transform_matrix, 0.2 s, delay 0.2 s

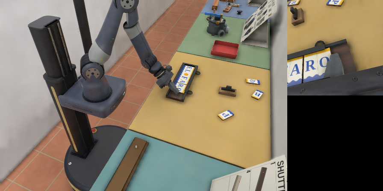R 465 158 34, 74 -4 -68, -4 -100 1, 0. Base. Camera 635 -730 795, -28 69 -67, 93 37 -1
matrix: 0.676 -0.037 0.736 0.465 -0.015 -0.999 -0.036 0.158 0.737 0.013 -0.676 0.034; gripper: 0.000
base: 0.000 0.000 0.000

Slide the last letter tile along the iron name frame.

matrix: 0.675 -0.034 0.737 0.466 -0.015 -0.999 -0.033 0.172 0.737 0.011 -0.676 0.034
